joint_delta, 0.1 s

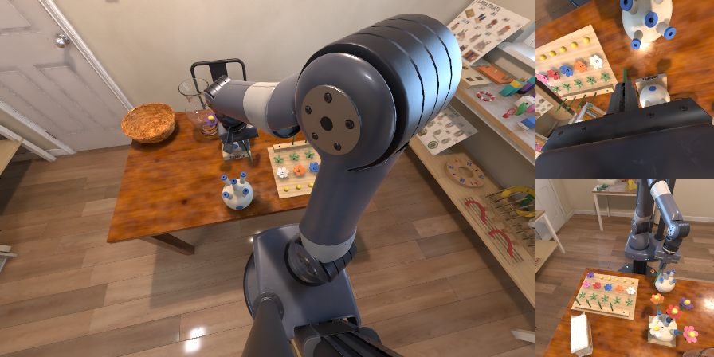R joints -31 18 96 -12 63 34, 420 167 266, 15 -13 -98, -3 99 -14, 5. Torso joints 476. Base. Head -8 60. Camera 7 145 745, 50 -7 -86, -13 -99 0

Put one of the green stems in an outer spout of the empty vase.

R415469506480540586495
